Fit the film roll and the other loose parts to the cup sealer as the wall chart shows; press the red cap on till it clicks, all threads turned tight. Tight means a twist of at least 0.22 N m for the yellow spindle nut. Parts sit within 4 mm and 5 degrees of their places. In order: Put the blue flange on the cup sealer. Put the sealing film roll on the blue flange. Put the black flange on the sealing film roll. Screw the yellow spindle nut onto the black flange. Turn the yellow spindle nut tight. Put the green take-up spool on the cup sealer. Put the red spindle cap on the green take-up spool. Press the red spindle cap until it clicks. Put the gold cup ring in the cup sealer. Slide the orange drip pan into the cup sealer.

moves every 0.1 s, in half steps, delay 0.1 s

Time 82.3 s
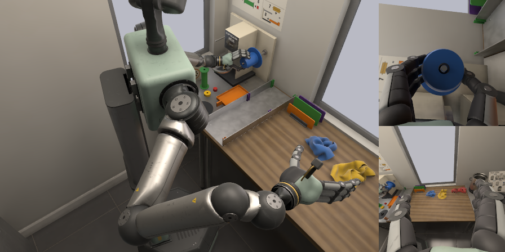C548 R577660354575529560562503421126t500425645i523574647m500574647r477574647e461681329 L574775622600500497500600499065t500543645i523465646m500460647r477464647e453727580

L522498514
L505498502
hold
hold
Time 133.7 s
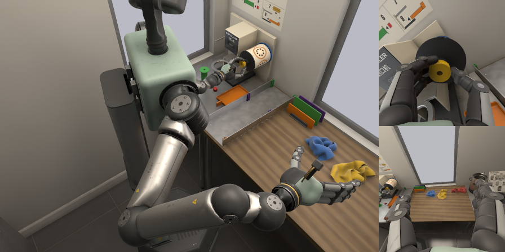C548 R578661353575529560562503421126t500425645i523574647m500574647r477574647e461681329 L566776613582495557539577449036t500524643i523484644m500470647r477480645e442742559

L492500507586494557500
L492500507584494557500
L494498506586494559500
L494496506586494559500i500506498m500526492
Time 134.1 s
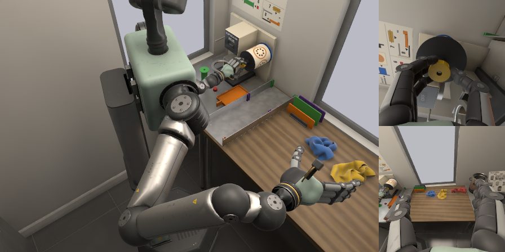C548 R578661353575529560562503421126t500425645i523574647m500574647r477574647e461681329 L565777613582496557499600509036t500523643i523484644m500469648r477480645e444738566

L494496506586494557500
L493494505588494556500e516482528
L493494505588494558500
L495494504586494559500
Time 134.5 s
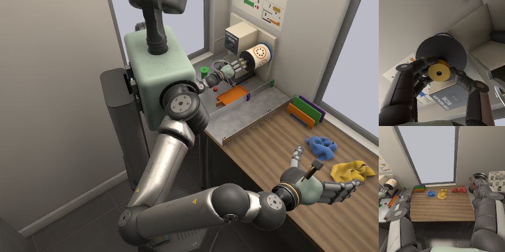C548 R578660353575529560562503421126t500425645i523574647m500574647r477574647e461681329 L565777614582496557459565564036t500523643i523484644m500469648r477479646e447734572

L496492501586494557500
L496492501586496557500t500477491m500527491r500512496
L497494499584496557500
L497494499586494557500
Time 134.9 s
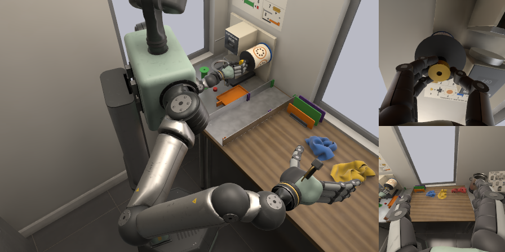C548 R577660353575529560562503421126t500425645i523574647m500574647r477574647e461681329 L564776615582496557443492582036t500523643i523484644m500469648r477479646e449731576

L497494499586496557500e519486517
L499496498586496557500
L499496496586494559500
L499496496584494557500
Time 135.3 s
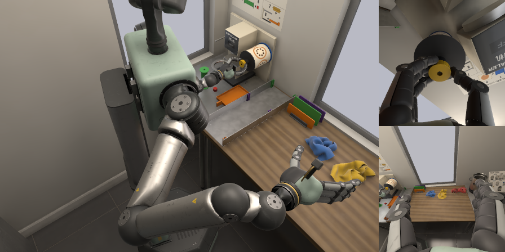C548 R577660353575529560562503421126t500425645i523574647m500574647r477574647e461681329 L564775614582495557459425552036t500524644i523485644m500470647r477480646e453728579

L499498496570496549500i500504498m500526492r500510496
L499498496556496538500
L497498499533498520500
L497500499513500506500i500504499m500525492r500508497
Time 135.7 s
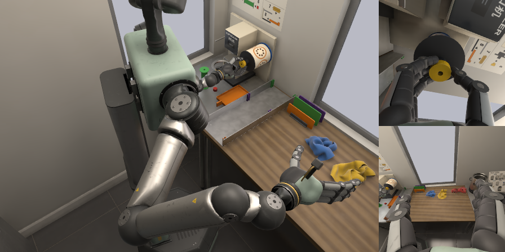C548 R577660354575529560562503421126t500425645i523574647m500574647r477574647e461681329 L565775614582496558489401509036t500524644i523485643m500470647r477481645e454727581

hold
hold
L497500499514500510500
L497500497531498521500
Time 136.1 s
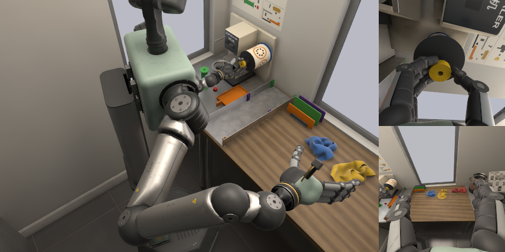C548 R577660353575529560562503421126t500425645i523574647m500574647r477574647e461681329 L565775614582496557491401506037t500524644i523485643m500470647r477481645e454727581

L499500496556496538500
L499500496577496551500e520492508
L499500496575496550500
L499502498561496540500
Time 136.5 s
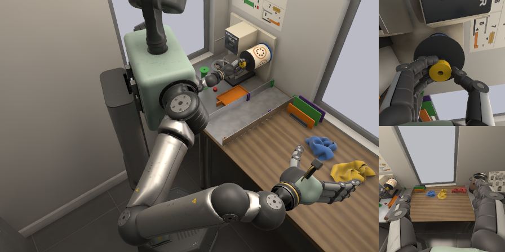C548 R577660353575529560562503421126t500425645i523574647m500574647r477574647e461681329 L565775614582496557520409464037t500524644i523483644m500470647r477482645e458725582

L497500499536498523500i500507497r500505498
hold
hold
Li500510497r500504499
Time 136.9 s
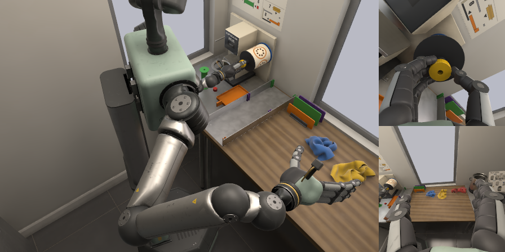C548 R577660353575529560562503421126t500425645i523574647m500574647r477574647e461681329 L565775613582495557533422447037t500524644i523482644m500470647r477483644e458725582

Lt500481493i500507498m500520495r500503499
L496500501500500500500t500493498i500502499m500507499r500501500
L496500501499500498500t500501500i500499500m500499500r500499500
L496498501499500498500
L496498501497500499500i500499500m500499500r500499500
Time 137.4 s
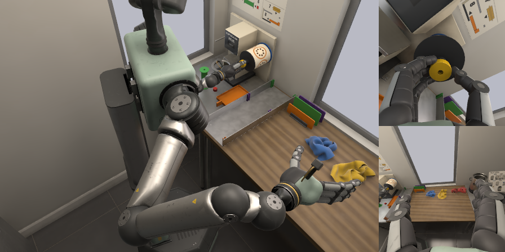C548 R577660353575529560562503421126t500425645i523574647m500574647r477574647e461681329 L565775613582495557532420448040t500527645i523481644m500469647r477483645e458725582

L494502502t500500499i500499500r500498500
L492504503497500499500t500502500i500497500m500497500r500496500
L492502501488502489500t500506500i500490501m500494500r500488501
L491500499471502478500t500510500i500486502m500492500r500483502
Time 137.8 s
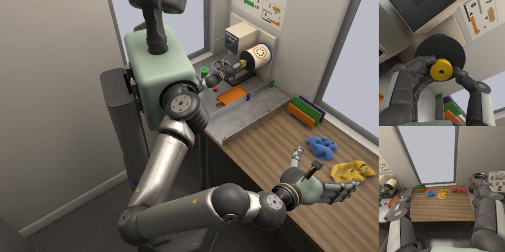C548 R577660353575529560562503421126t500425645i523574647m500574647r477574647e461681329 L565775614582496557530418451045t500530645i523478644m500467647r477480645e458725582

L493500498444502462500t500511500m500495500r500487502
L495498498424504446500t500506500i500493501m500498499
L495498498413506439500t500502500m500501499r500497500e487508492
L495498498413506439500t500499500i500498500m500502499
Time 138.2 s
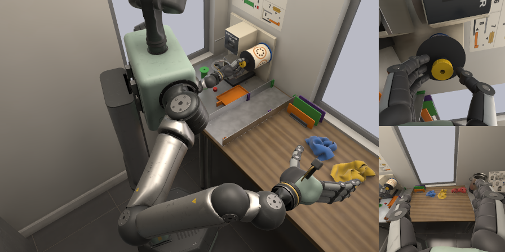C548 R577660353575529560562503421126t500425645i523574647m500574647r477574647e461681329 L564776613582495558500400492060t500539645i523466646m500461647r477465647e455727580

L493498498410506438500m500502500
L493500498410506438500
L495500498410506438500
L495498498410504438500m500501500e486510490
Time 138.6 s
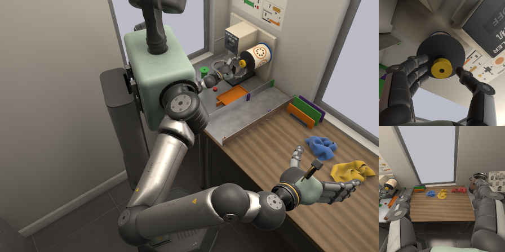C548 R577660353575529560562503421126t500425645i523574647m500574647r477574647e461681329 L563776612582496557458428555057t500538645i523465646m500463646r477464647e450729578

L493498498410504438500
L493498498410506436500
L495500498410506436500
L495500498412506438500
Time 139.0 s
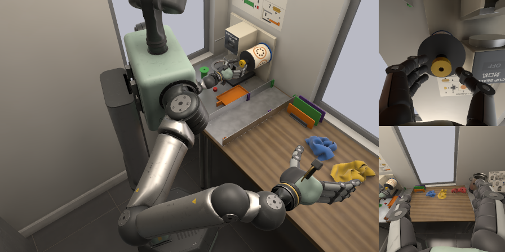C548 R577660353575529560562503421126t500425645i523574647m500574647r477574647e461681329 L562776612582495557443501582057t500538645i523464646m500464646r477464647e447732574

L493500498410506438500e484512484
L493500498410506436500
L496498499410506436500
L495500498410506438500
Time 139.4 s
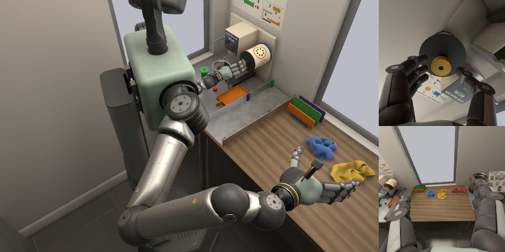C548 R577660353575529560562503421126t500425645i523574647m500574647r477574647e461681329 L561776611582495557465574557056t500538645i523464646m500464646r477464647e443735570

L493498498411506440500e484510480
L493498498410506438500
L496498499410506438500
L496500499410506436500
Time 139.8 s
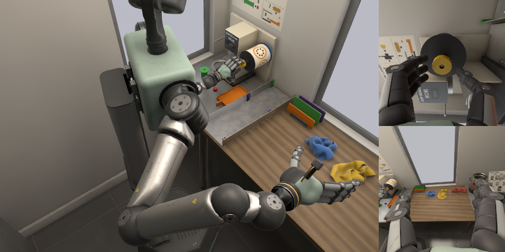C548 R577660353575529560562503421126t500425645i523574647m500574647r477574647e461681329 L560776611582496557508600496056t500538645i523464646m500464646r477464647e439738564

L493500498410504438500e487516469
L493500498414504441500
L496498499426504447500
L490500497443504459500
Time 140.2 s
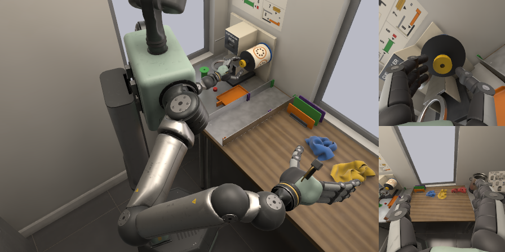C548 R577660353575529560562503421126t500425645i523574647m500574647r477574647e461681329 L560776610582496558546564439056t500538645i523464646m500464646r477464647e437741557

L473498490465504478500
L451496488484506497500t500502500i500498500m500498500r500498500e445480513
L429494504488512508500t500503500i500497500m500497500r500497500e420452543
L414492522484518516500e405422567
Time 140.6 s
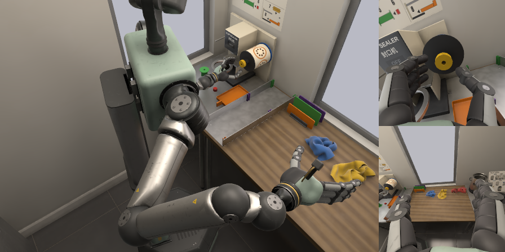C548 R578661353575529560562503421126t500425645i523574647m500574647r477574647e461681329 L553775608583499555550542424058t500538645i523464646m500463646r477464647e425737559

L411492531481520517500e409400579
L414492532481522517500e425388577
L415494534481522519500
L418496533479522520500
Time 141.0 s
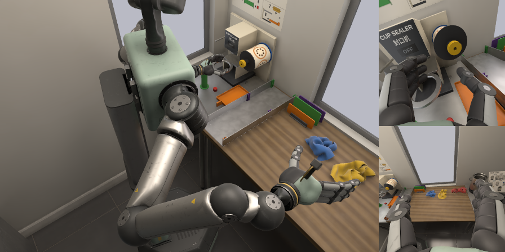C548 R577660353575529560562503421126t500425645i523574647m500574647r477574647e461681329 L533774614590518540532536412062t500540645i523462646m500461646r477462647e408713576

L420502532479522520500
L418508533479522520500
L416520534479522520500
L418530533479522520500
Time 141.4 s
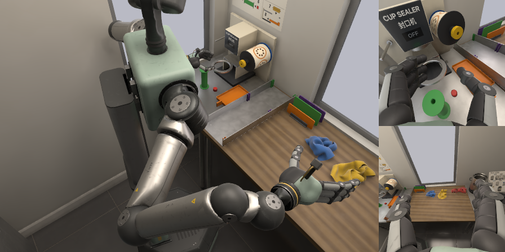C548 R577660353575529560562503421126t500425645i523574647m500574647r477574647e461681329 L516775621591537521512525404062t500540645i523462646m500461646r477462647e404690587

L418542533481522519500e495480504
L420550532481520517500e496508495
L424558531481518517500
L433562528483518517500
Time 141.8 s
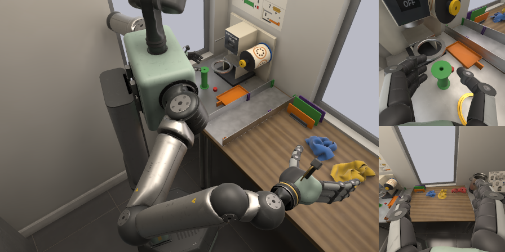C548 R577660353575529560562503421126t500425645i523574647m500574647r477574647e461681329 L498786627586551500494510401062t500540645i523462646m500461646r477462647e405688588

L446552521488516513500
L463536515491510510500
L479520507496506506500
L496506499499502503500
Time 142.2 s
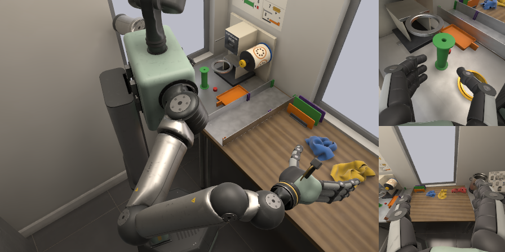C548 R577660354575529560562503421126t500425645i523574647m500574647r477574647e461681329 L487796632581557487484500401062t500540645i523462646m500461646r477462647e411693590

L499500498
hold
hold
hold
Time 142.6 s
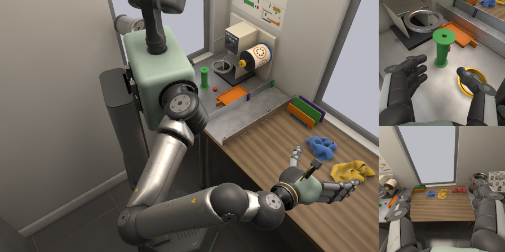C548 R577660354575529560562503421126t500425645i523574647m500574647r477574647e461681329 L487796631581558486484500401062t500540645i523462646m500461646r477462647e411693590

hold
hold
L503498497
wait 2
L502500499
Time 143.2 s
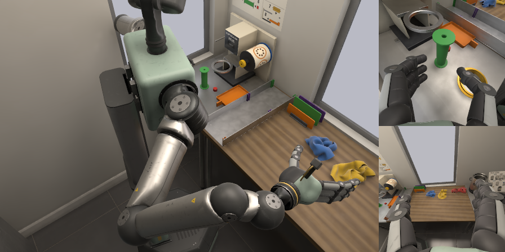C548 R577660354575529560562503421126t500425645i523574647m500574647r477574647e461681329 L487796631581558487484500401062t500540645i523462646m500461646r477462647e411692590

hold
hold
L520508495
L540518492
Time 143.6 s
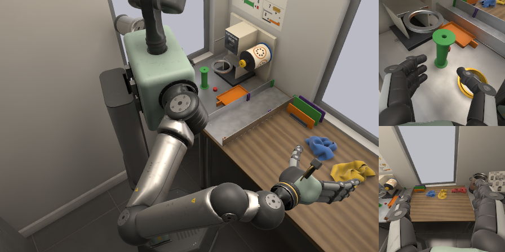C548 R577660354575529560562503421126t500425645i523574647m500574647r477574647e461681329 L487796631581558487484500401062t500540645i523462646m500461646r477462647e411693590

L552522492
L556526491
L558526490
L555524489t500498500i500502500m500502500r500502500
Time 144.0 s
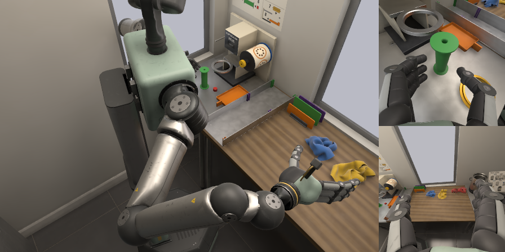C548 R577660354575529560562503421126t500425645i523574647m500574647r477574647e461681329 L499802629581557486484500401062t500540645i523462646m500461646r477462647e418701590

L548520492t500495500i500505500m500505500r500505500
L540516492t500491500i500508500m500509500r500509500
L524510496t500489500i500511500m500511500r500511500
Lt500488500i500512500m500511500r500511500
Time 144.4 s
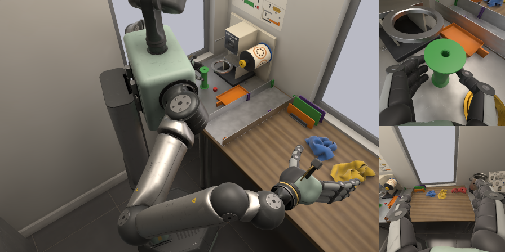C548 R577660354575529560562503421126t500425645i523574647m500574647r477574647e461681329 L509806628581557487484500401050t500535645i523467646m500467647r477468647e423706590

Lt500496500i500501500m500502500r500502500
Lt500487497i500506499m500506499r500507499
Lt500478492i500511497m500512497r500512497
Lt500474489i500514496m500516495r500515495
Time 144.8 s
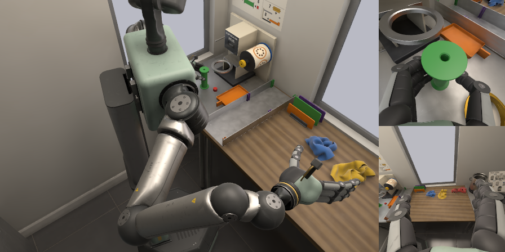C548 R577660354575529560562503421126t500425645i523574647m500574647r477574647e461681329 L509806628581558487484500401035t500526644i523476646m500473646r477475647e423706590

Lt500478491i500509497
L499496498t500479493i500507499m500516496r500515496
L498478501502502499500t500483495i500504500m500514497r500514497
L499460503504504501500t500488497i500501500m500511498r500511498
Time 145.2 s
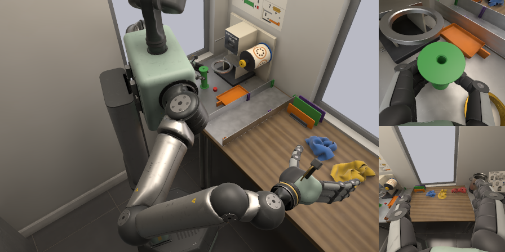C548 R577660354575529560562503421126t500425645i523574647m500574647r477574647e461681329 L509806628581558487484500401032t500524643i523481645m500474646r477475646e423706590

L498450507511512502500t500489497i500499500r500510498
L500454511518520504500t500489497m500510498
L499466515525524504500
L499482515525524506500t500488496i500501499m500511497
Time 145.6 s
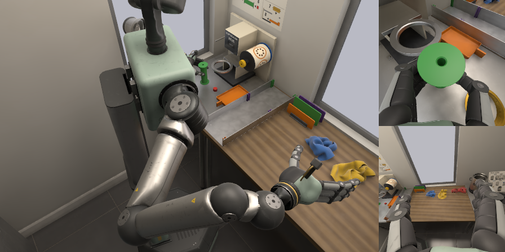C548 R577660353575529560562503421126t500425645i523574647m500574647r477574647e461681329 L509796630578561485473510404033t500524644i523480645m500474647r477475647e421694595

L501488515525524506500
L500484517527526505500
L499484515527526505500
L498486513526526508500t500489497i500500501m500510498
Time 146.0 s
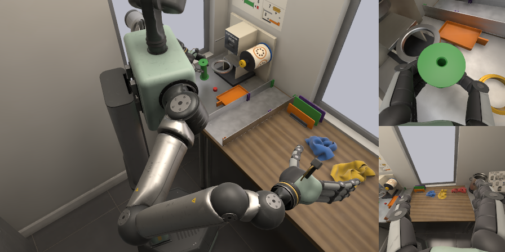C548 R577660354575529560562503421126t500425645i523574647m500574647r477574647e461681329 L509794633572568483455527415033t500525644i523481645m500474647r477475647e425688599

L498486513526526508500
L499486515525524506500
L499486515527524505500
L498486513527524505500t500490497i500502499m500509498r500508498
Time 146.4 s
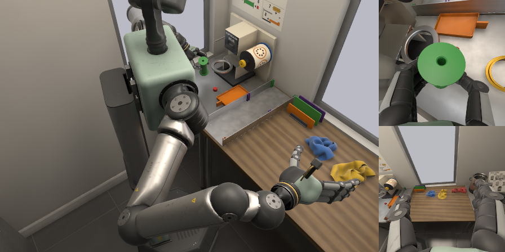C548 R577660354575529560562503421126t500425645i523574647m500574647r477574647e461681329 L508791637565574484439539431033t500525644i523480646m500474647r477475647e428683601

L498486513525526506500t500491497i500501499m500508498
L501484515525526506500r500507498
L499486515525524506500
L498486513527524505500
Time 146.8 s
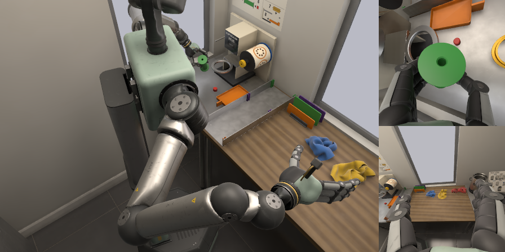C548 R577660354575529560562503421126t500425645i523574647m500574647r477574647e461681329 L508788640559580488426548453033t500525644i523481645m500474647r477475647e429679602

L496486514528526507500
L498486513526526508500
L500484513525524506500t500489497m500509498r500508498
L498486513527524505500
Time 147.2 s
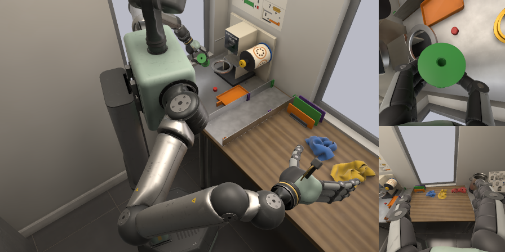C548 R577660354575529560562503421126t500425645i523574647m500574647r477574647e461681329 L508786643553585493416550478033t500525644i523481645m500474647r477475647e430675603

L498486513527526505500
L498486513525526506500
L498486513525524506500
L498486513525524506500
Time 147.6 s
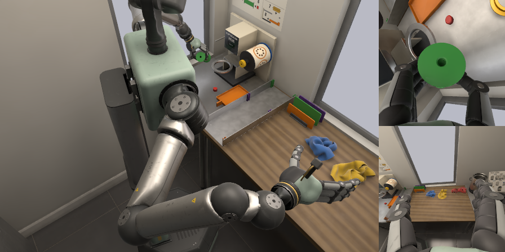C548 R577660354575529560562503421126t500425645i523574647m500574647r477574647e461681329 L508783647548588501413548505033t500525644i523481645m500474647r477475647e431671603

L498486513527524505500
L498486513527526505500
L498486511527526505500
L498486513527524505500
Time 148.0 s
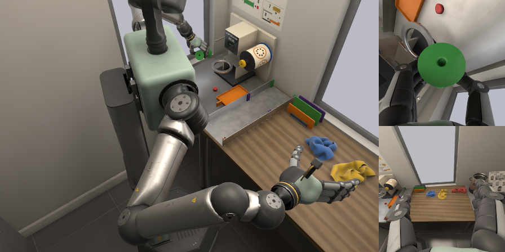C548 R577660354575529560562503421126t500425645i523574647m500574647r477574647e461681329 L508781650545589509414541531033t500525644i523481645m500474647r477475647e431668604

L496486514525524506500
L496488512525524506500
L498486513527524505500
L498486513527524505500
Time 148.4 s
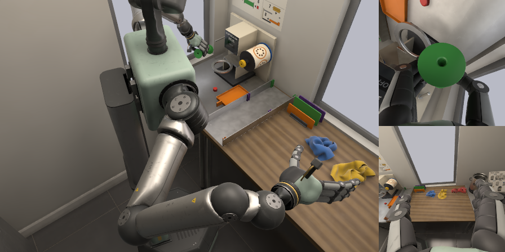C548 R577660354575529560562503421126t500425645i523574647m500574647r477574647e461681329 L507778654544588519420528553033t500525644i523481645m500474647r477475647e431664604

L498488513525526506500
L496488514525526506500
L496486514527524505500
L496486512525522506500
